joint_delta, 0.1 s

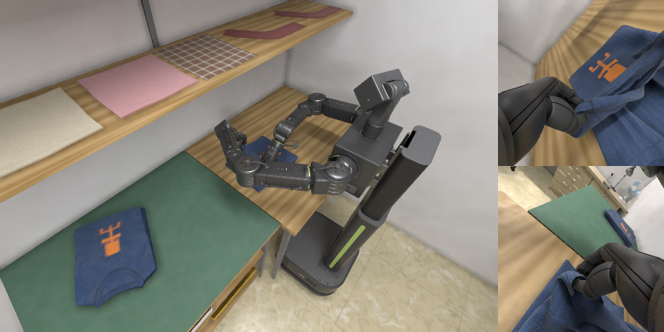R joints 79 11 -88 107 73 -56 10, 372 149 886, 0 0 -100, 7 100 0, 0, tips 13 35 103, 18 48 105, 3 48 105, -10 42 103, -24 43 92. L joints 85 36 -91 71 122 -68 -68, 573 134 885, 0 0 -100, 7 100 0, 1, tips 13 -35 102, 17 -49 105, 3 -49 105, -11 -44 103, -24 -45 91. Torso joints 651. Base. Camera -12 816 1766, 40 -52 -75, -77 -63 2

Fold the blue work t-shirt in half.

R486474488471480511500501t502518492i498488495m501494497r499500499l500500500 L484509502489498503476499t501486494i500511496m501505498r500500500l500500500 B500500500
